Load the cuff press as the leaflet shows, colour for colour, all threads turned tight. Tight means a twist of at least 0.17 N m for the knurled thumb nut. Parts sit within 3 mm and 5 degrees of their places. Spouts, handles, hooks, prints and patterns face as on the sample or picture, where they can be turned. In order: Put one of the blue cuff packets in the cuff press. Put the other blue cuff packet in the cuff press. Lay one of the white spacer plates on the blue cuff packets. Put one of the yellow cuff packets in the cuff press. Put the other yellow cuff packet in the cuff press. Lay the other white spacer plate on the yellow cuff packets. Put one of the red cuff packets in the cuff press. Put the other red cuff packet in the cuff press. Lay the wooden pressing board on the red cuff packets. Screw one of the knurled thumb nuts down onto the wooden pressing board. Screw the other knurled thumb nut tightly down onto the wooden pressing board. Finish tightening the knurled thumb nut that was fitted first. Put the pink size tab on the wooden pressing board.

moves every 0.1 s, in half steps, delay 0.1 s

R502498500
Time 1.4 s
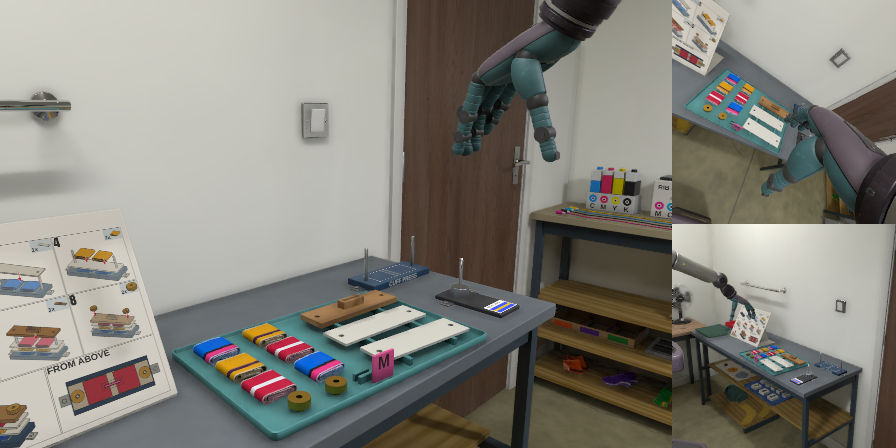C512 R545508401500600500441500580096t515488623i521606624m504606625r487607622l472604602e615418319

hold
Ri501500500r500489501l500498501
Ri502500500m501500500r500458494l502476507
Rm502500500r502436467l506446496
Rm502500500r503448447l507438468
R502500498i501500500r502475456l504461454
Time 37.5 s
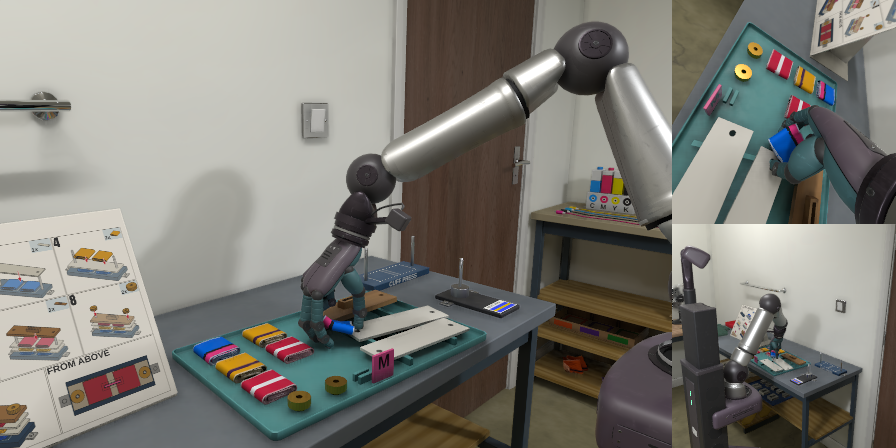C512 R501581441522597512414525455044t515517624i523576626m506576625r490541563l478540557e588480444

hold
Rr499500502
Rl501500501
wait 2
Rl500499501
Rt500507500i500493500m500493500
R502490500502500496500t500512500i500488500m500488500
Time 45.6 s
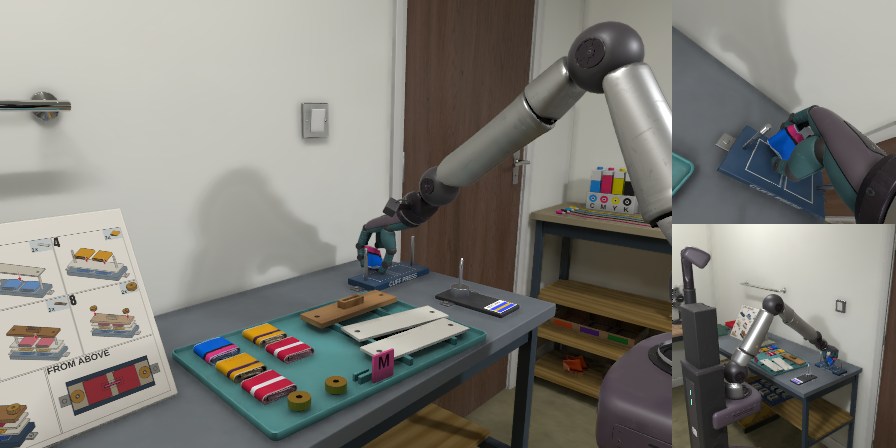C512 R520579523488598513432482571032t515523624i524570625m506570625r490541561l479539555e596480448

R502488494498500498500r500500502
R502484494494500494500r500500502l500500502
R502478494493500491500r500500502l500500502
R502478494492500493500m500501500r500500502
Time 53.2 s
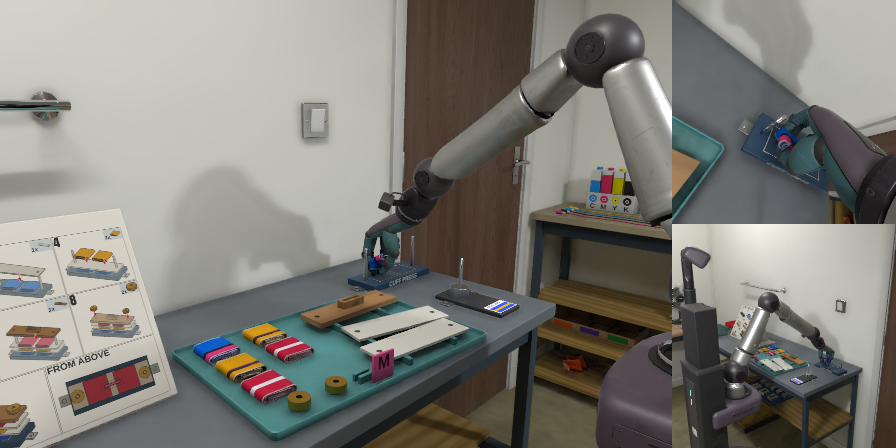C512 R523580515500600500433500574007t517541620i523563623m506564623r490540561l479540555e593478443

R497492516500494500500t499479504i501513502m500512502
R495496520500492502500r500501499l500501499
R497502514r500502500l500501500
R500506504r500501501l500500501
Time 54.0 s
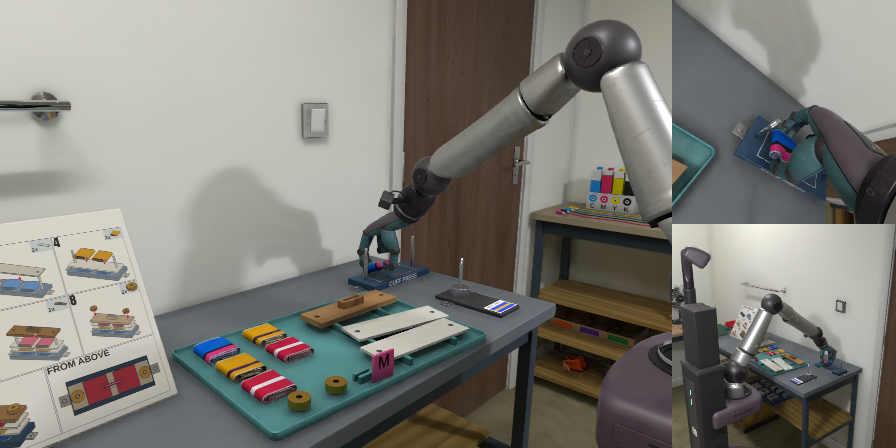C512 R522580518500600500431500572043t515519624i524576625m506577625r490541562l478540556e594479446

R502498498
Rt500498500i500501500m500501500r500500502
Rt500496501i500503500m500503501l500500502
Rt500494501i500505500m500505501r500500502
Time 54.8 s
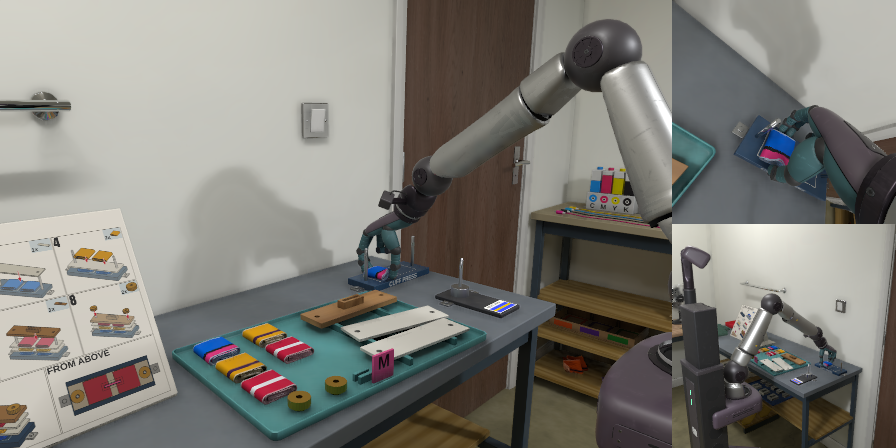C512 R522580518500600500431500572057t515511624i524583625m506583625r490541565l479539559e594479446

hold
hold
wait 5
Rt500495500i500505500m500504500
hold
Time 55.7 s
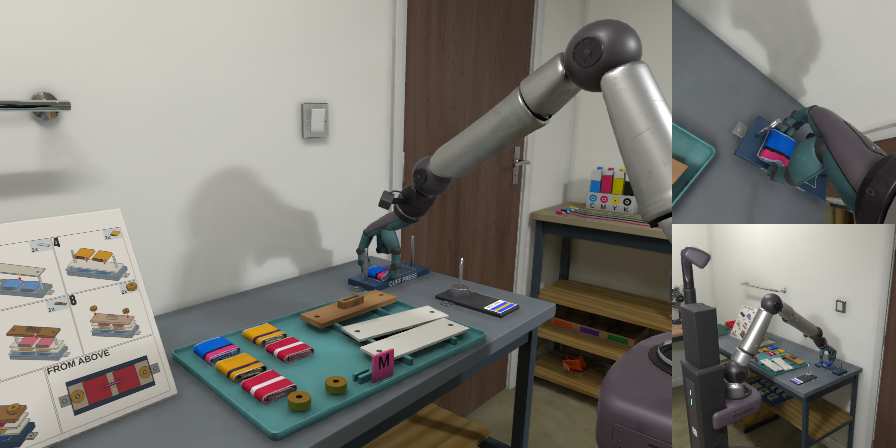C512 R522580518500600500431500572058t515511624i524583625m506583625r490540566l479539559e594479446

Rm500504500
hold
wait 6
R498498504
R493498508
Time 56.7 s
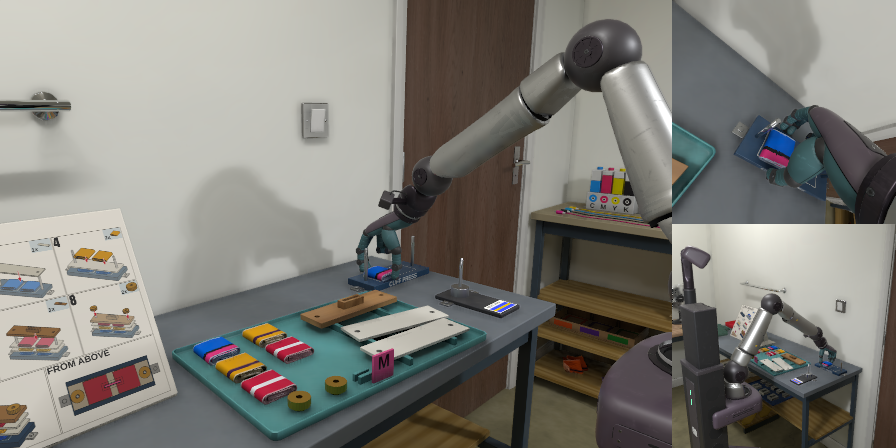C512 R522580518500600500431500572067t515506624i524588625m507588625r490540566l479539559e594479446

R493500508
R496500506
hold
R502498500
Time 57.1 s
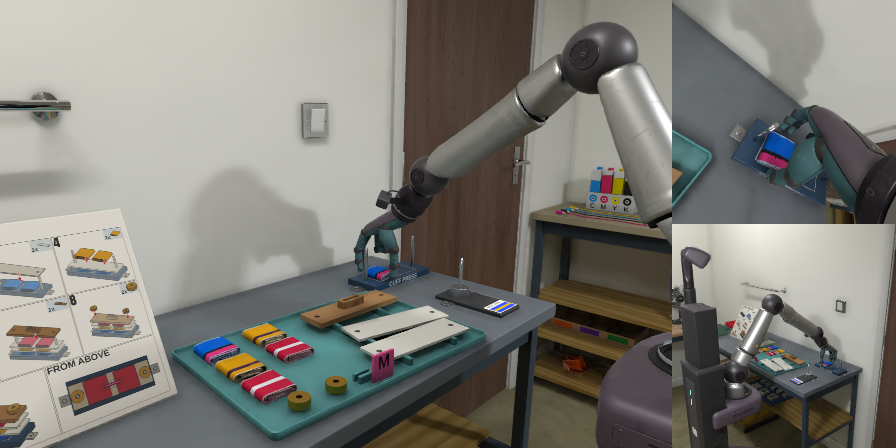C512 R521580519500600500431500572067t515506624i524588625m507588625r490540566l479539559e593480447

R504496496
R509490493
R509480493
R506472494
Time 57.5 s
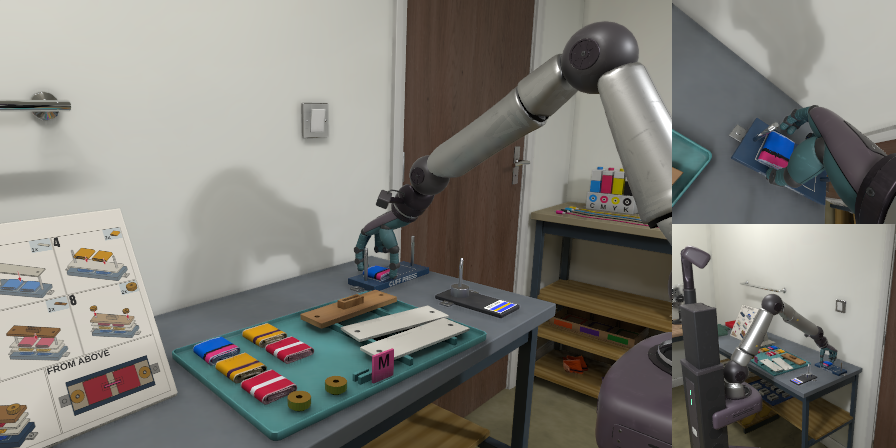C512 R521579518500600500431500572067t515506624i524588625m507588625r490540566l479539559e594479446

R502476498
hold
hold
hold
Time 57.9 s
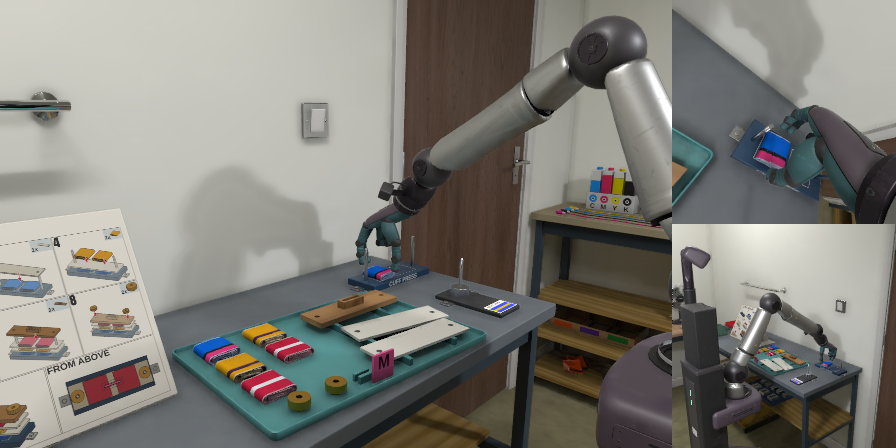C512 R522576518500600500431500572067t515506624i524588625m507588625r490540566l479539559e595478445

R497482492t500505500i500495500m500495500
R489464483t500513500m500494499r500500499l500500499
R473450460t500504500m500496500r500500501l501500500
R454448439t501515499i499493500m500493499r500500499l500500499
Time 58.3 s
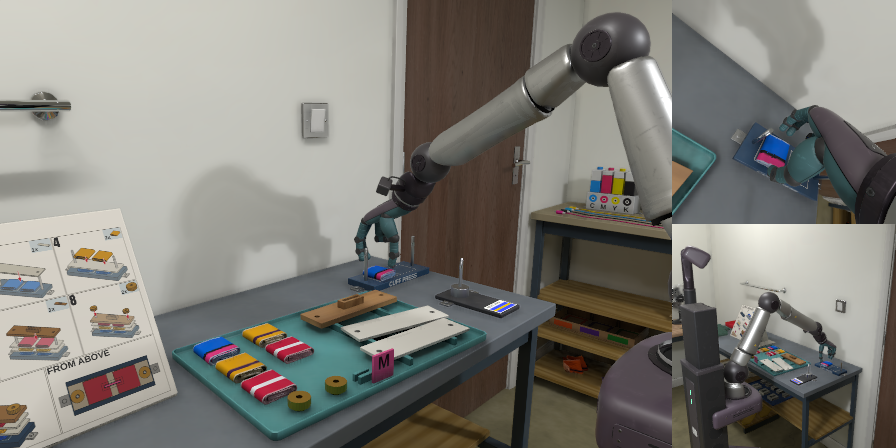C512 R520571515500600500431500572054t515514624i524583625m506583625r490540565l479539559e595477442

R438456417t500496500i500499500m500500501r500500501l500500501
R430464407i500501500m500501500
R427474401
R427480399500502500500
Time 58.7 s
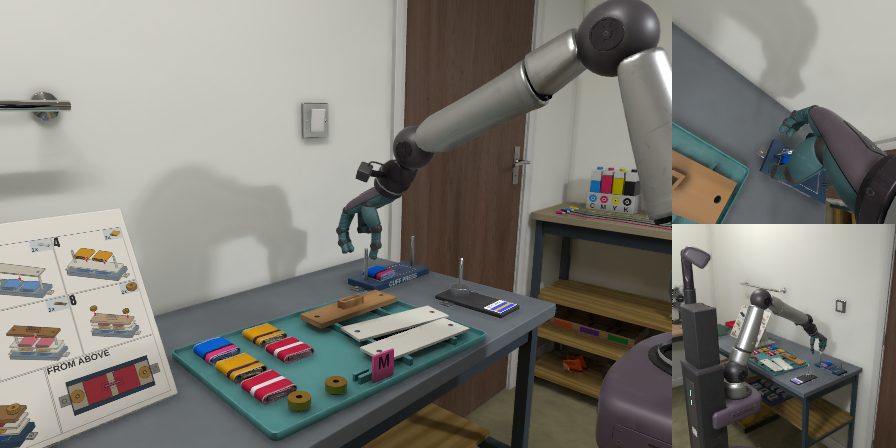C512 R506564498500600500431500572057t515511624i524583625m507583625r490540566l478539560e591474431

R425484401t500499500
R425486401
R425488401
R425488399
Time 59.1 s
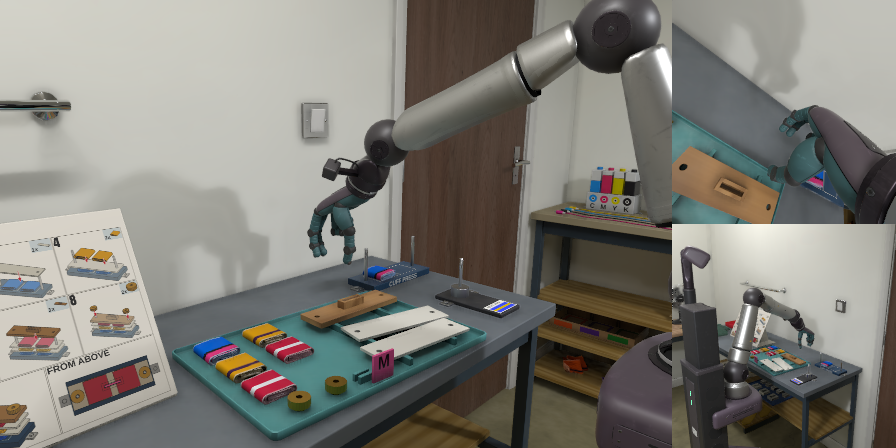C512 R494562482500600500431500573057t515511624i524583625m507583625r490540566l478539560e585474423

R425488399
R425490399
R425490401500502500500
R425492401
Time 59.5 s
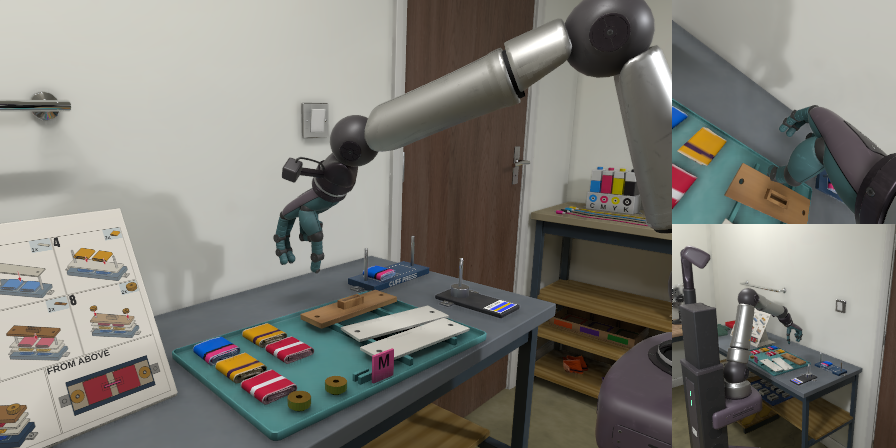C512 R480561464500600500432500573057t515511624i524583625m507583625r490540566l478539560e578477415

R425496401500504500500
R425506401500504500500
R425518403500506500500
R428530405
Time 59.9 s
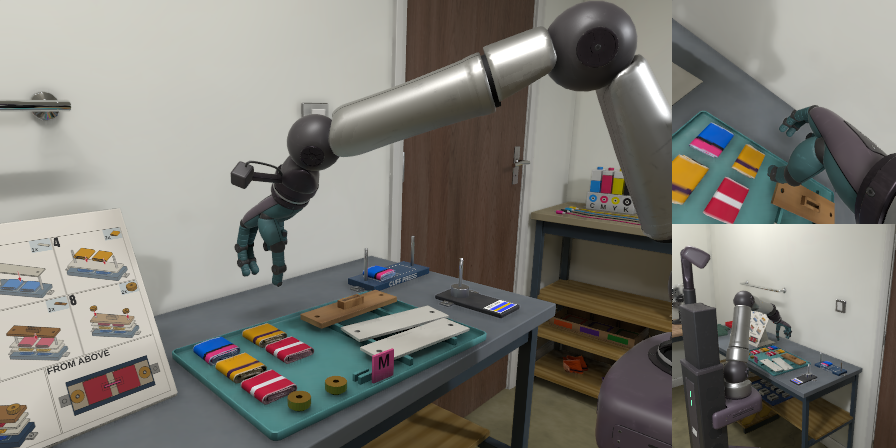C512 R466562446500600500434500575057t515511624i524583625m507583625r490540566l478539560e569482408

R436546415500504502500
R447556430
R465558453
R482550473
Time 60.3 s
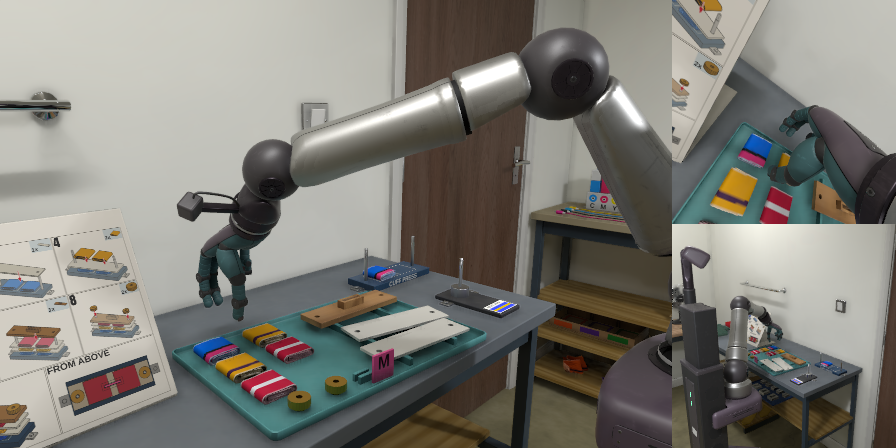C512 R455572432500600500435500576057t515511624i524583625m507583625r490540566l478539560e559490402

R495530488
hold
hold
R502500500
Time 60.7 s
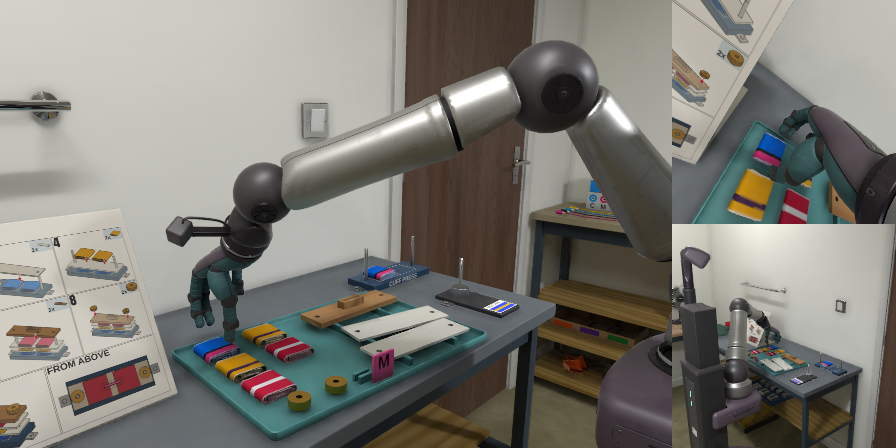C512 R455575431500600500435500576057t515511624i524583625m507583625r490540566l478539560e558492401

hold
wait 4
R504496500
hold
hold
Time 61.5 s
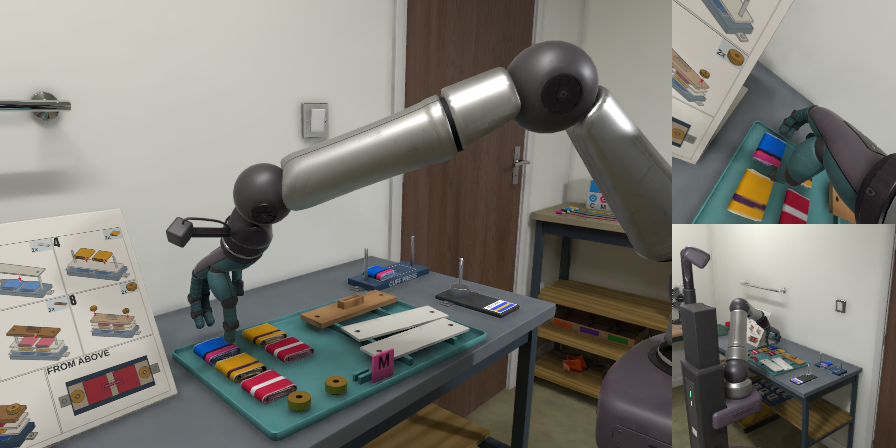C512 R455575432500600500435500576057t515511624i524583625m507583625r490540566l478539560e558492401

hold
R502508500504500502500
R502518502508502507500
R502528502509502509500
R502526502509502509500
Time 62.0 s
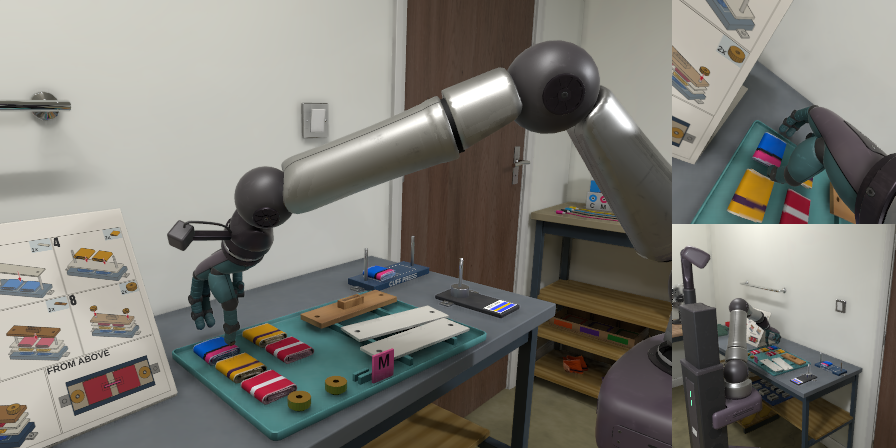C512 R455577432498600503435496576057t515511624i524583625m507583625r490540566l478539560e557493399

R504520496506500504500
R506510494500500500500
R509504493
R508500495496500498500
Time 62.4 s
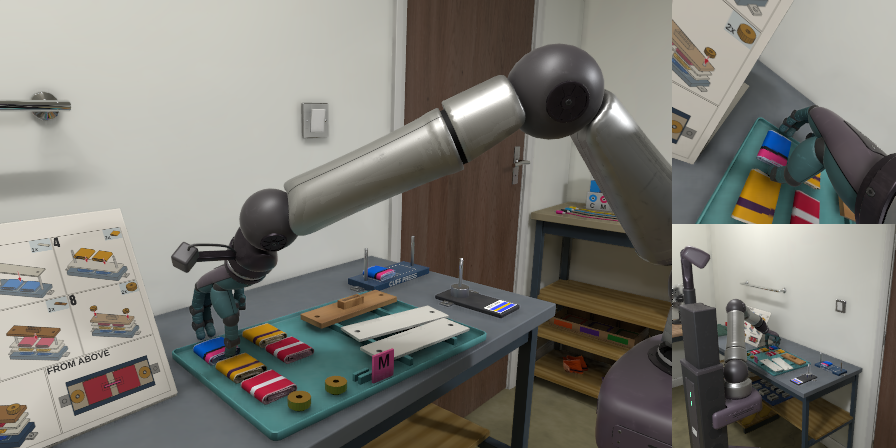C512 R455581431496600505436493576057t515511624i524583625m507583625r490540566l478539560e557493397

R509500491496500498500
R511498489494500496500
hold
R506500494494500496500
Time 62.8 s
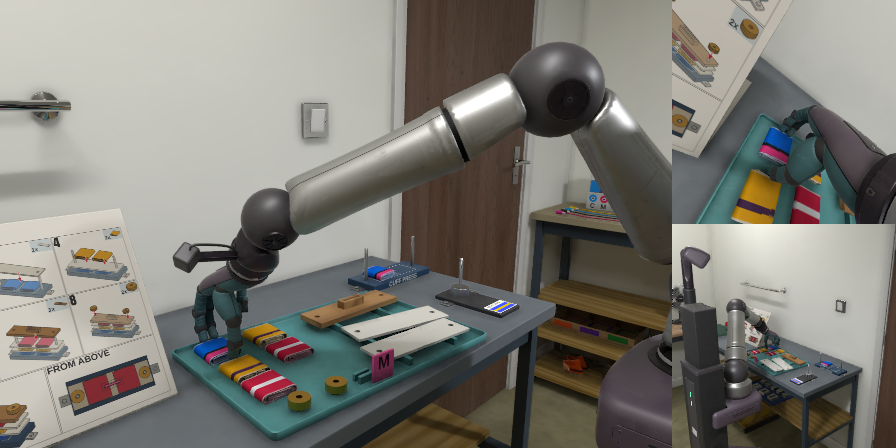C512 R456581430498600503436496577057t515511624i524583625m507583625r490540566l478539560e558493397

R502502500
R500504504496500496500
R500508504
R500510502
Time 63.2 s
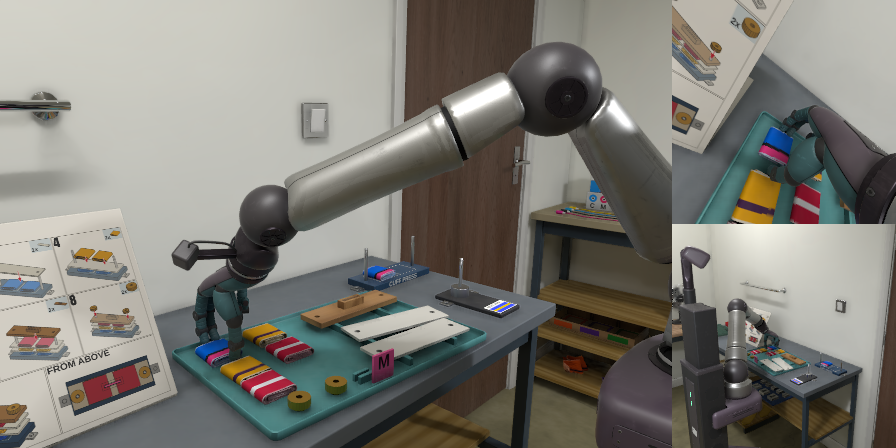C512 R457582430500600501436500577057t515511624i524583625m507583625r490540566l478539560e557493399

hold
hold
Rm500500501
hold
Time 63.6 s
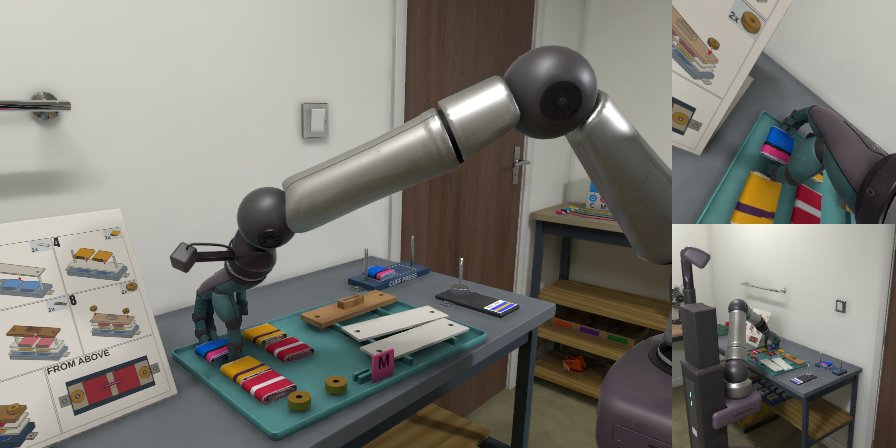C512 R456583430500600500436500577058t515511624i524583625m506583625r490540566l478539560e556494399

hold
hold
R500496498
R500498498
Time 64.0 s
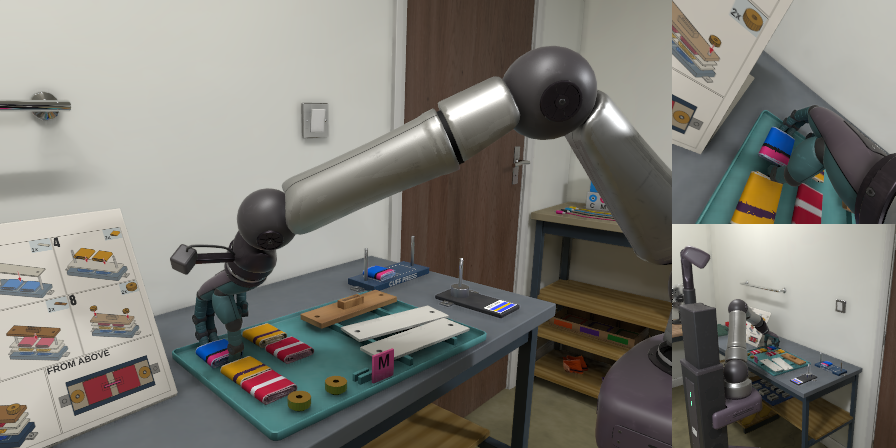C512 R456583430500600500436500577058t515510624i524583625m506583626r490540566l478539560e556494399

R500500498
hold
hold
R500498502
R500498504m500500499
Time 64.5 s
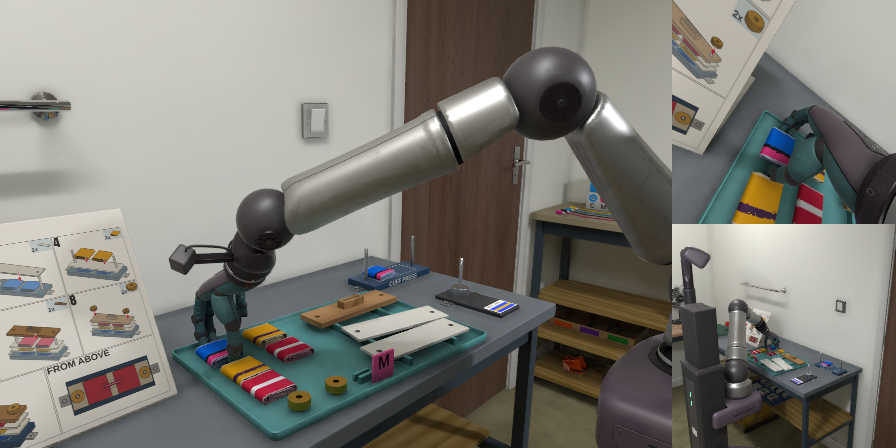C512 R456583430500600500436500576057t515510624i524583625m506583626r490540566l478539560e556494399

R498498504500502500500
R498498502500504500500
hold
R500500498m500502501
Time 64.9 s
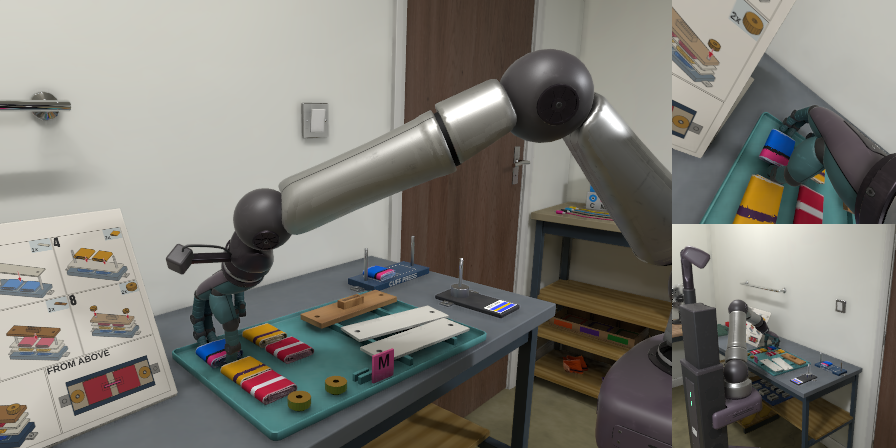C512 R455583430500600500437500578057t515510624i524583625m506581624r490540566l478539560e555495399

Rm500503501
hold
R502500500m500503501
hold
Rm500504501
Rt500505500i500495500m500498501
R504500500t500502500i500499500m501500500r500500499l501500499
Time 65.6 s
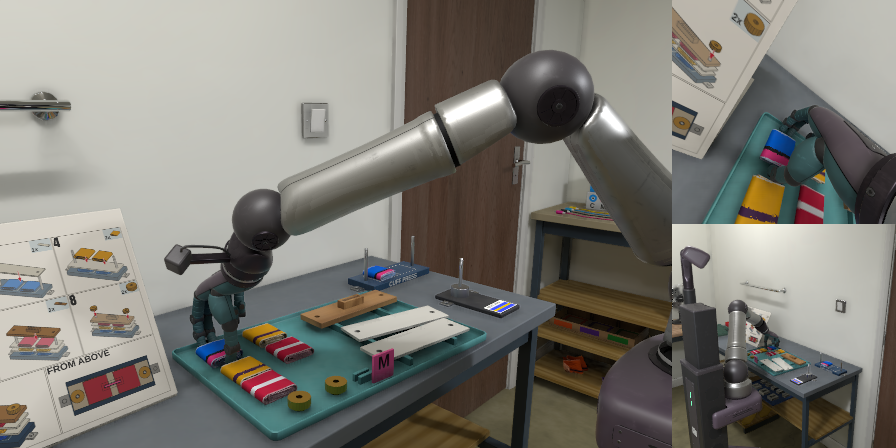C512 R455583430500600501437500578057t515511624i524583625m506582625r490540566l478539560e555495399

Rt500502500m500499500
R504498500498502500500t500502500i501500500m500499500r500500498
Ri500499500l500500499
R504494500
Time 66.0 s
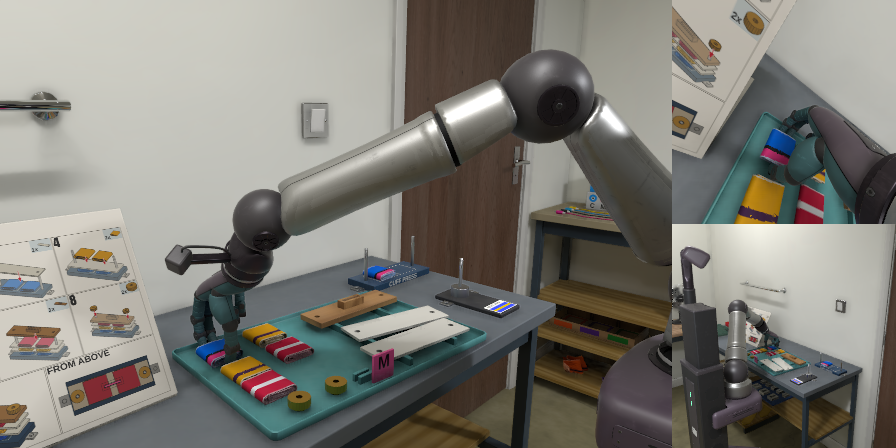C512 R456583430500600500437500578053t515513624i524581625m506581625r490540565l479539559e555495399

R504492500
R502486500
R502484500
R502486498
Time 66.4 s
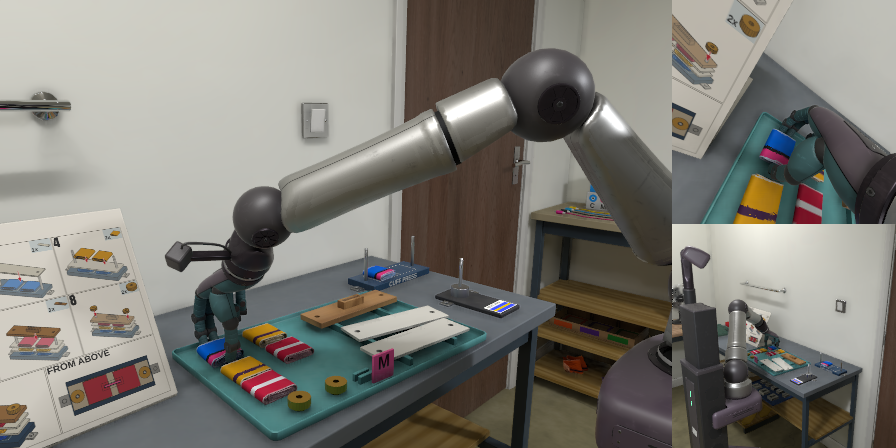C512 R456582430500600500438500578052t515514624i524581625m506580626r490540564l479539558e556494399

Rm500499500
hold
Rt500501500i500499500m500499500r500501500
Rr500500501l500500501
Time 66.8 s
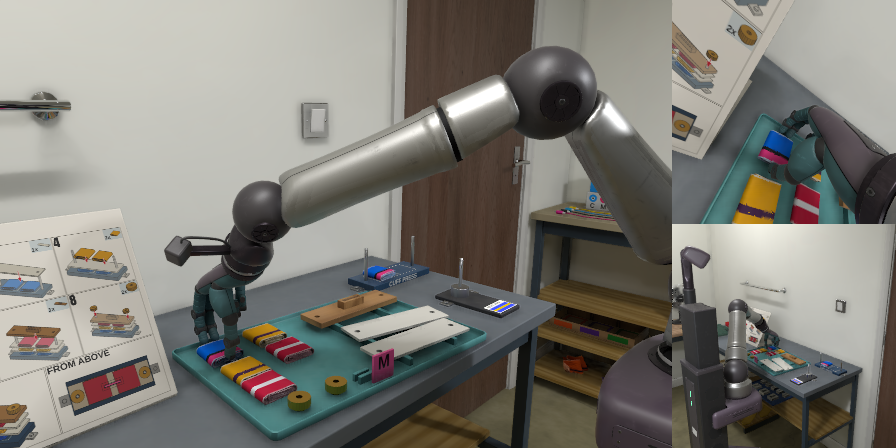C512 R456580430500600500438500578049t515515624i524580625m506579626r490540565l479539559e556494399

Rt500501500
Ri500498500m500499500r500500502
hold
Rt500495500i500504500m500504500
hold
Rt500496500i500504500
hold
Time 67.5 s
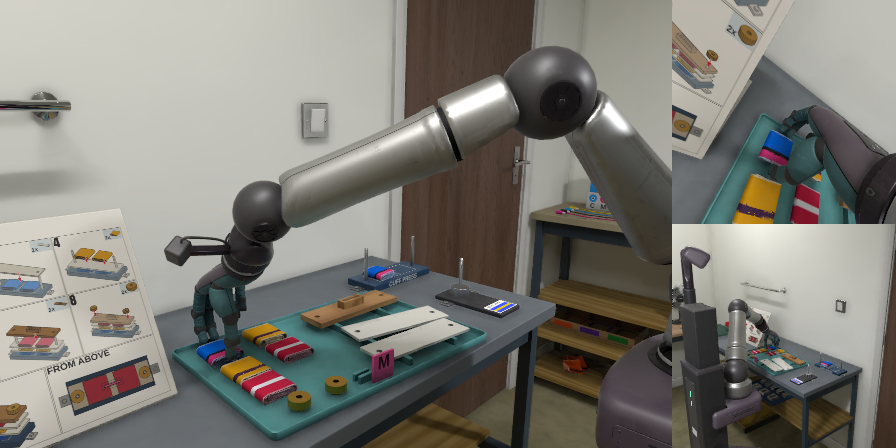C512 R456580430500600500438500578057t515511624i524583625m506583626r490540566l479539559e556494399

R502500500
R504504502
R504510502500502502500
R504512502
R502510500
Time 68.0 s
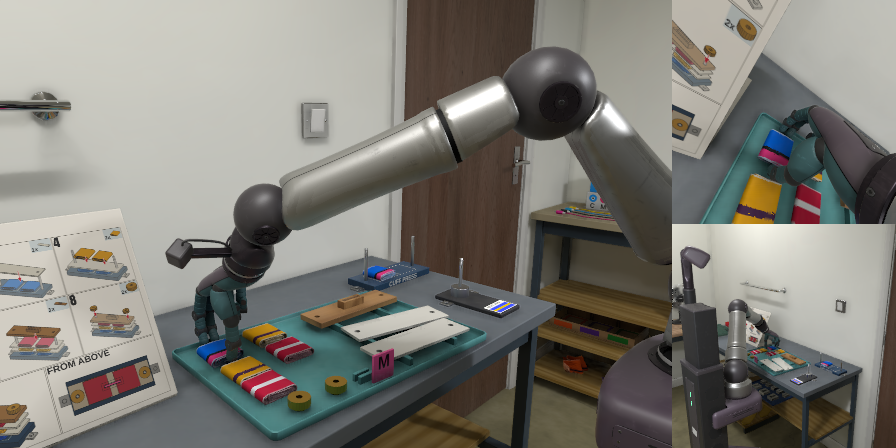C512 R456582430500600500438500579057t515511624i524583625m506583626r490540566l479539559e556494399

hold
hold
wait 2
Rt500505500i500495500m500496500
R504500500
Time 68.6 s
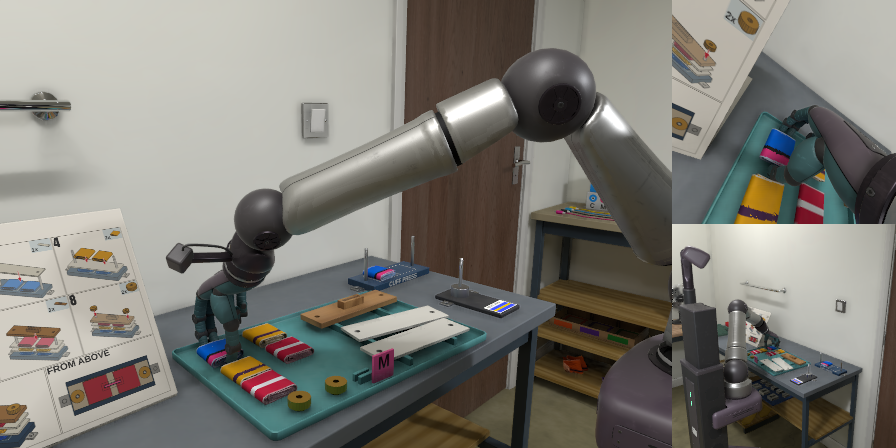C512 R456583430500600500438500579055t515512624i524582625m506582625r490540566l479539559e556494398

Rt500504500i500499500m500499500r500500499
Rt500503500m500499500r500500498l500500499
Rt500504500i500499500m500498500r500500497l500500498
Ri500499500
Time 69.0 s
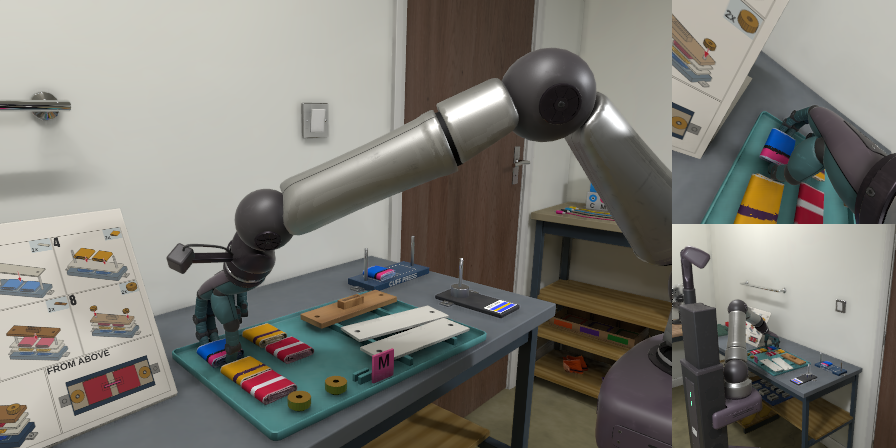C512 R456583430500600500438500579052t515514624i524581626m506581625r490540565l478539558e556494398

Rt500503500
hold
Rt500502500i500498500r499501499l501500499
Rt500502500m500498500
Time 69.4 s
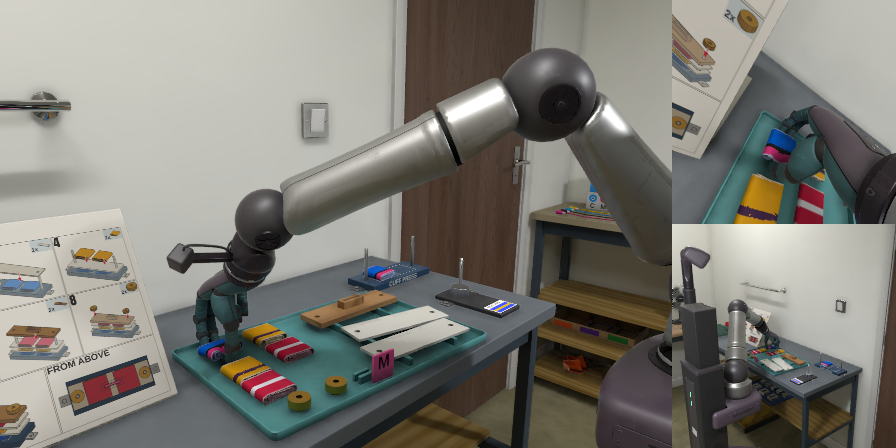C512 R456583430500600500438500579048t515516624i524580626m506580625r490540563l479539557e556494398

hold
Rt500502500m500497500
R502498500i500499500
R502496500t500501500
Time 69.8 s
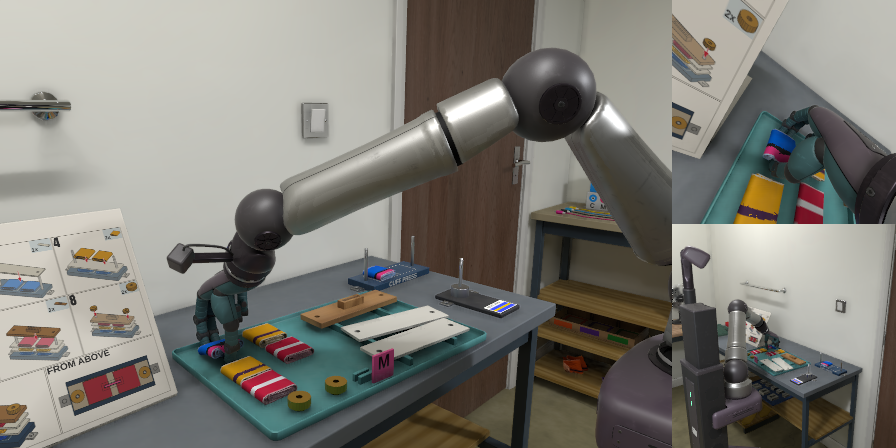C512 R456583430500600500438500579046t515518625i524578626m506578625r490541563l479539557e556494398

R502494500i500499500m500499500
R502490500i500499500r500500501l500500501
R502486500t500499500
R502484500
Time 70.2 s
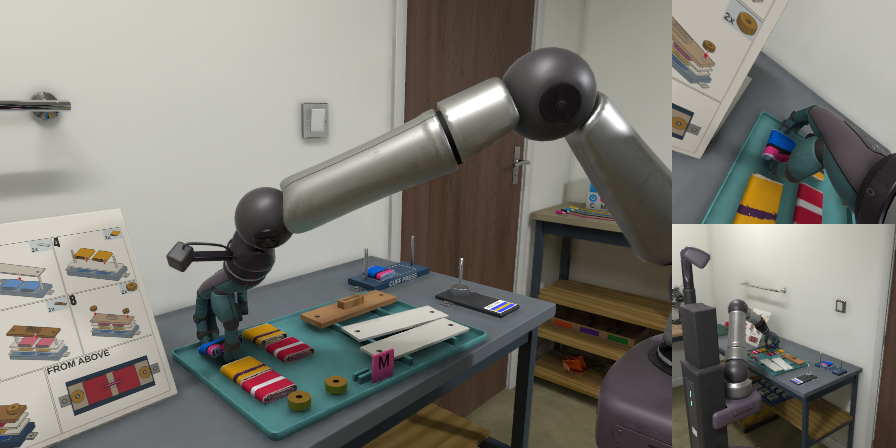C512 R456582430500600500438500579044t515518625i524578626m506577625r490541563l479539557e556494399

R502484500r500500501l500500501
hold
hold
hold
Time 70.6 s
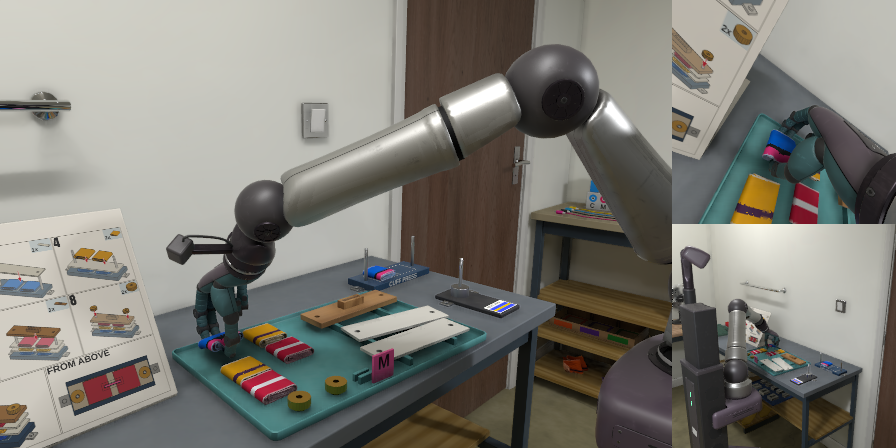C512 R456580430500600500438500579045t515517625i524577626m506577625r490541564l478539558e557493399

R502488500
R506478504
R513464513
R522458524
R535454539502500498500
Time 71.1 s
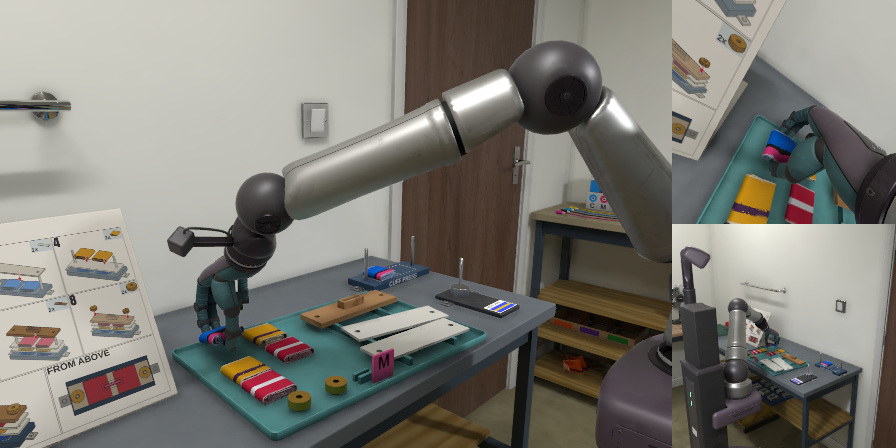C512 R457576431500600500438500579045t515517625i524577626m506577625r490541564l478539558e559491400

R546454555
R557456570
R565460581500498498500
R570466585
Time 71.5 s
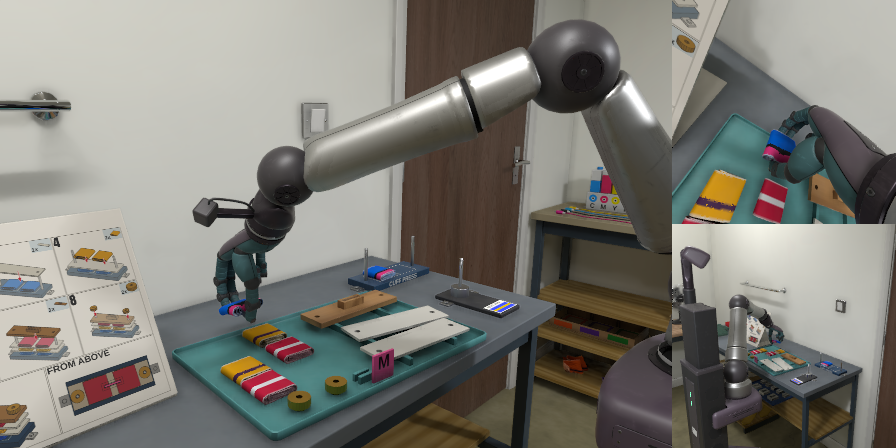C512 R465569441500600501438500579045t515517625i524577626m506577625r490541564l478539558e567484405

R572470587502498498500
R574472587
R574472587502498498500
R574474587502498496500
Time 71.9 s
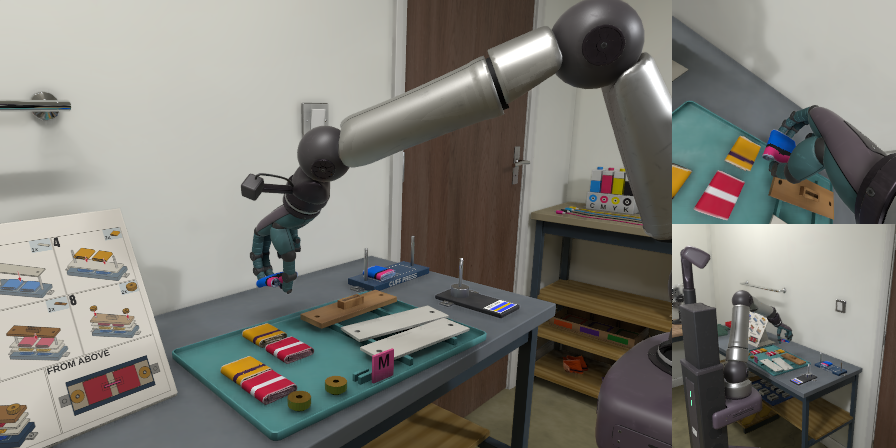C512 R478563457501600502437500578045t515517625i524577626m506577625r490541564l478539558e576478410

R572476587502498496500
R572476589504496494500
R572478589506494494500
R572480589506494494500
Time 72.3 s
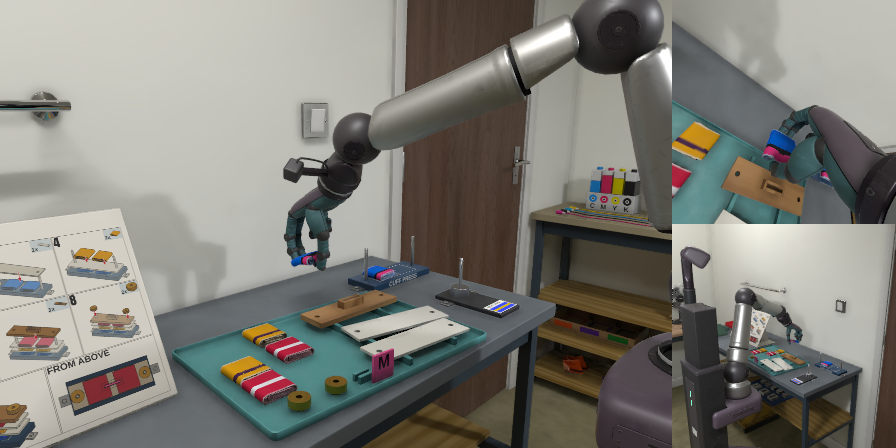C512 R491559473504600503436500577045t515517625i524577626m506577625r490541564l478539558e583474416

R572484589504496494500
R572484589504498496500
R574486591502498496500
R572490589502498496500
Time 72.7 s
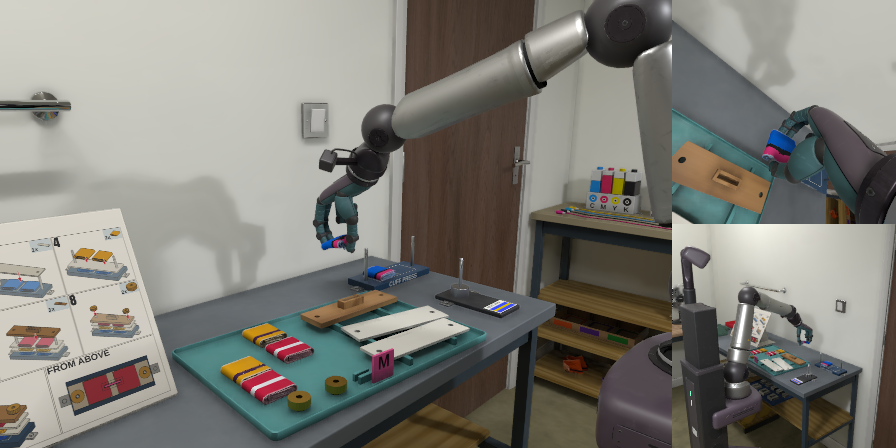C512 R503557489507600506434500575045t515517625i524577626m506577625r490541564l478539558e589472421

R572494591502498498500
R572502591504498498500
R572510591504498498500
R570524589502498496500
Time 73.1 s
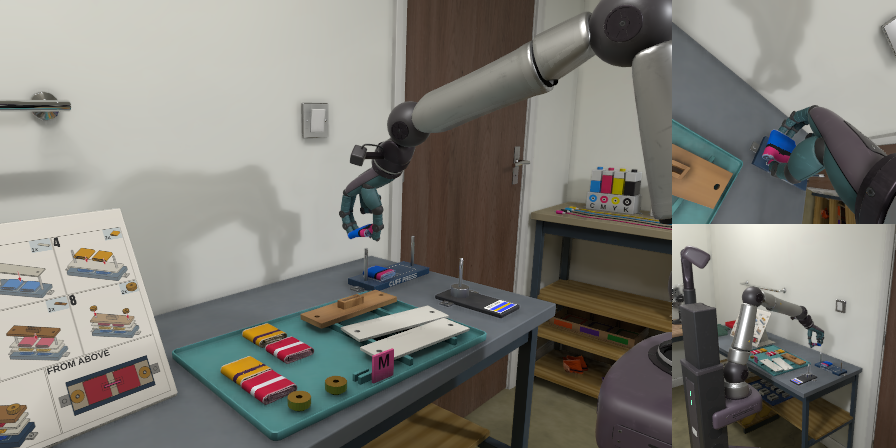C512 R516556505509599508433500574045t515517625i524577626m506577625r490541564l478539558e593472427

R568536585502498498500
R565548581502498498500
R561558572502498498500
R552566562502498498500
